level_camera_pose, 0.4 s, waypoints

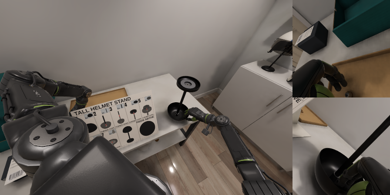R 277 624 397, -23 93 29, -57 -36 74, 0, tips 14 38 125, 23 50 124, 6 52 126, -10 43 56, -22 41 51. L -460 638 397, 0 100 0, 67 0 74, 26, tips 15 -27 124, 24 -67 125, 6 -67 125, -10 -40 67, -22 -39 60. Base. Head 37 46. Camera 673, 0 73 69, 100 0 0
R569656349477593529443464574000t500500500i500500500m500500500r500500500l500500500 L385659349500600500567500574026t500500500i500500500m500500500r500500500l500500500 B500500500 E500500

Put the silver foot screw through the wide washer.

R569656349477593529443463574000t503512496i498493496m500496498 L385664349500600500567500574026r499500499l501500500
